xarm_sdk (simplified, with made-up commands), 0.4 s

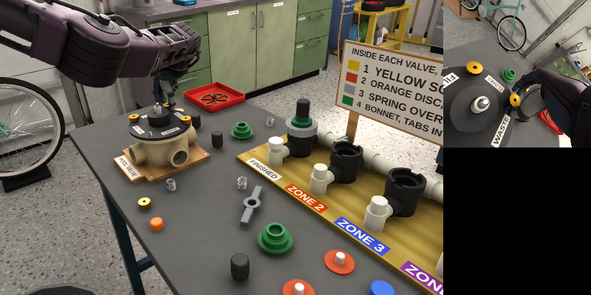R 506 -196 115, 0 0 -100, 25 97 0, 32, tips 12 16 104, 20 60 105, 5 60 105, -8 35 48, -18 34 43. Base. Camera -13 -812 471, 65 55 -53, 62 -78 -5
arm.set_servo_cartesian([506.2, -195.8, 115.2, -179.9, -0.1, 165.8])
arm.set_gripper_position(338)
arm.move_thumb(11.9, 15.7, 104.4)
arm.move_index(20.0, 60.4, 105.3)
arm.move_middle(5.3, 60.3, 105.3)
arm.move_ring(-8.4, 35.2, 48.0)
arm.move_little(-18.2, 33.8, 43.3)
base.move(0.0, 0.0, 0.0)

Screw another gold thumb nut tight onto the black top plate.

arm.set_servo_cartesian([500.9, -181.3, 115.4, -179.9, -0.1, 165.8])
arm.set_gripper_position(391)
arm.move_thumb(12.8, 14.7, 104.3)
arm.move_index(20.0, 63.7, 105.3)
arm.move_middle(5.3, 64.3, 105.2)
arm.move_ring(-8.4, 33.8, 52.5)
arm.move_little(-17.3, 33.3, 49.1)
